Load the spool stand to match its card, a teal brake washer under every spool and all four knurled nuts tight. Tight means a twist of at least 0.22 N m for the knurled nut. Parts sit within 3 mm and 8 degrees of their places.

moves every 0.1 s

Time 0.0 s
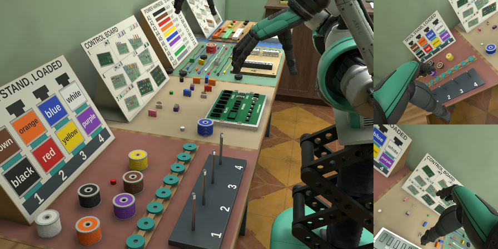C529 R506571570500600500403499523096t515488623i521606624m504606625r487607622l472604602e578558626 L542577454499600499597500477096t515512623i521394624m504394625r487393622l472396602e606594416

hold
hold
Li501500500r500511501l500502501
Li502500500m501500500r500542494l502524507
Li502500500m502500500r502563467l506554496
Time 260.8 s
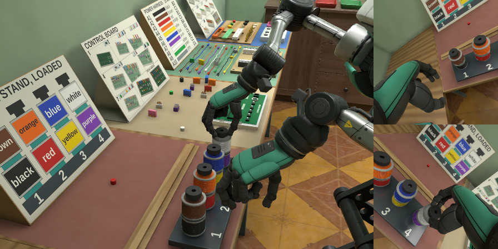C529 R523629479499600501401499513025t513528624i524567625m506569625r490540561l479540555e580569557 L528617393500600500600500493046t515484624i524423626m506423625r490460565l479461559e613591335

R500499501501547500500t506522493r500500497l500500498
R500499501501547500500l500500498
R500499501501547500500t508522493r500501497l500501498
R501499501501547500500e488495459
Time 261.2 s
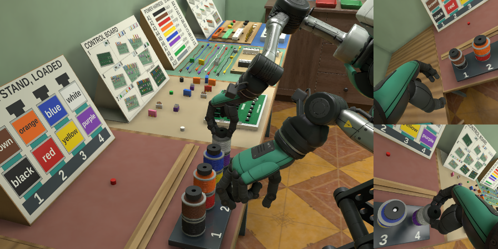C529 R523629479500600501432499573025t510528624i524567624m507569625r490541557l479540552e572566540 L528617393500600500600500493046t515484624i524423626m506423625r490460565l479461559e613592335

R501499501500545500500t512523493l500501499e493490459
R502499501500539500500m498486495r499501499l500501499
R502499501500531500500
R503499502500518499500t513522493i497491498r500502499
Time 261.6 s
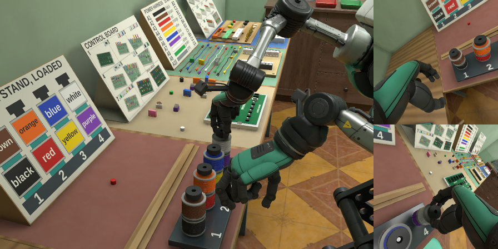C529 R522629479500600501477499597024t510529623i525566624m506569625r490542556l478542551e569565527 L528618393500600500600500493046t515484624i524423626m506423625r490460565l479461559e613592335

R503499502500507499500
Rt515522493
hold
R503499501500504500500
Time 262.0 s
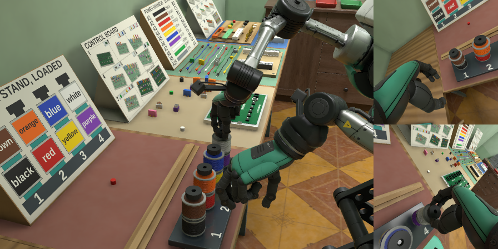C529 R522629479500600501479499598024t510528624i526566625m506568625r490543556l478542551e569565526 L528617393500600500600500493046t515484624i524423626m506423625r490460565l479461559e613592335

R503500502500518499500t516522493i496490497m500488495e501495487
R502500502500533499500
R502500501500536500500
R499500501500530500500t515522493m499491497e498506487
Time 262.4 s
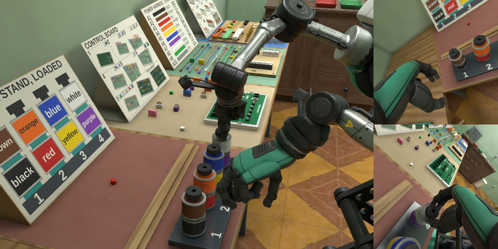C529 R524629479501600501520499598022t512528624i524568625m506563623r490543556l478542551e568566520 L528617393500600500600500493046t515484624i524423626m506423625r490460565l479461559e613592335

R498500501499518500500
Ri498487496m500498499
Rt514519493
hold
R496500503500502501500t510514496i498490498m500498500
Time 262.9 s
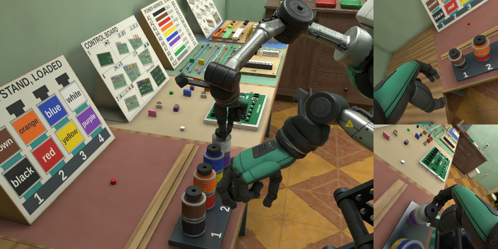C529 R524629479501600501530499595021t511530623i523568625m506563623r490543556l478542551e568567517 L528617393500600500600500493046t515484624i524423626m506423625r490460565l479461559e613592335

Rt504505499i499497499m500499500
R496500502499502500500t501500500i500501500m500501500
R496500502499501500500t502499500i500502500
R497499502499498500500t503498500i500502500m500502500
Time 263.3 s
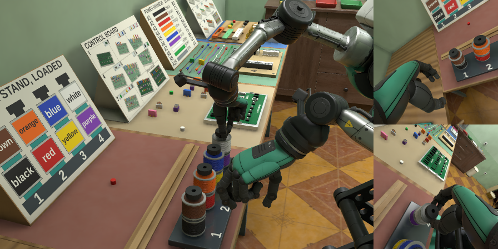C529 R524629479501600501532499595024t508528623i523570625m506564624r490543556l478542551e568567517 L528617393500600500600500493046t515484624i524423626m506423625r490460565l479461559e613592335

R498494501500491501500t503498500i500502500m500502500
R498489501500485501500t504494500i500505500m500506500r500499501l500499501
R499487501499483500500t505487500i500511500m500514501r500499502
R500487500499482500500t505482500i500515500m500519501r500498506l501498505
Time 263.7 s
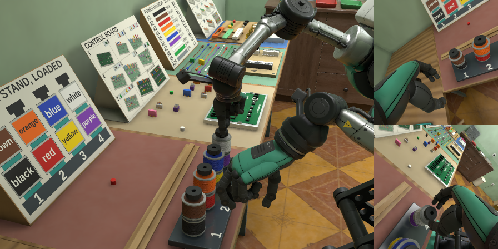C529 R523626480501600501515499599039t513520624i523576625m506572624r490542557l478541552e569564519 L528617393500600500600500493046t515484624i524423626m506423625r490460565l479461559e613592335

R500487500500482500500t502482500i500517500m500519501r500499504l501499504
R500487500500483500500t500484500i500514500m500517500l501498504
R501488500500483500500t500487500i500512500m500514500r500498503l501499503
R500487500500482500500i500508500r500498503
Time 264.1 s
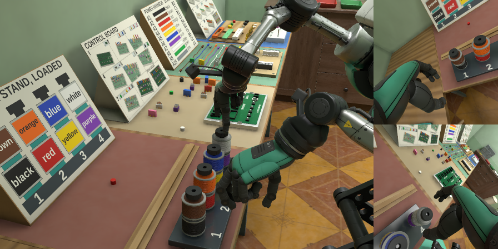C529 R523620480501600501489499599082t515498624i523596625m506596625r490540562l479538557e572559523 L528617393500600500600500493046t515484624i524423626m506423625r490460565l479461559e613592335

R500487500500482500500i500503500r500499503l500500502
R500487500500483500500
R501487500500483500500t500500501r500501501
R500487500499483500500r500501501l500501501e509489511
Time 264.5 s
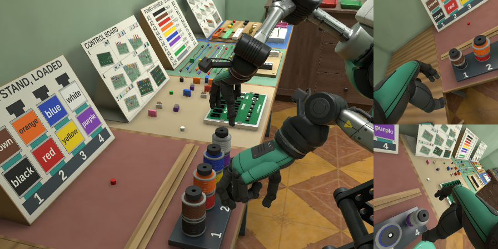C529 R523615480501600501463499593090t515494624i523599626m506599625r491539565l479538559e575556528 L528617393500600500600500493046t515484624i524423626m506423625r490460565l479461559e613592335

R500487500499483500500e512486510
R501487500500482500500e514484510
R501487500500482500500e512488511
R500487501500484501500
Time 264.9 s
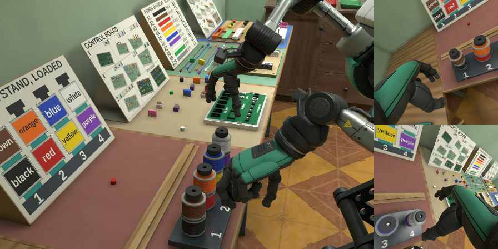C529 R523609480500600501440499580090t515494625i523599625m506599625r491540565l479539560e580550533 L528617393500600500600500493046t515484624i524423626m506423625r490460565l479461559e613592335

R500493501500490500500
R500497500
hold
hold
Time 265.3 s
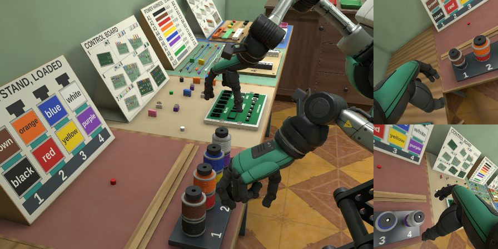C529 R523608480500600501433499574089t515495625i523599625m506599625r491540565l479539560e581549535 L528617393500600500600500493046t515484624i524423626m506423625r490460565l479461559e613592335

hold
hold
hold
hold
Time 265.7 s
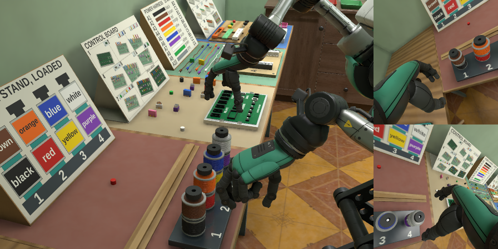C529 R523608480500600501433499574089t515495625i523599625m506599625r491540565l479539560e581549535 L528617393500600500600500493046t515484624i524423626m506423625r490460565l479461559e613592335

hold
hold
hold
hold
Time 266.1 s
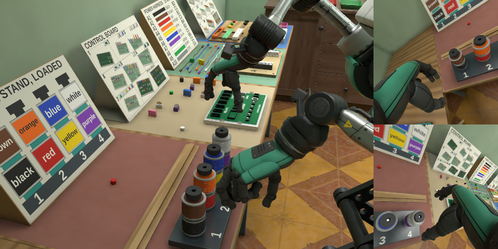C529 R523608480500600501433499574089t515495625i523599625m506599625r491540565l479539560e581549535 L528617393500600500600500493046t515484624i524423626m506423625r490460565l479461559e613592335

done
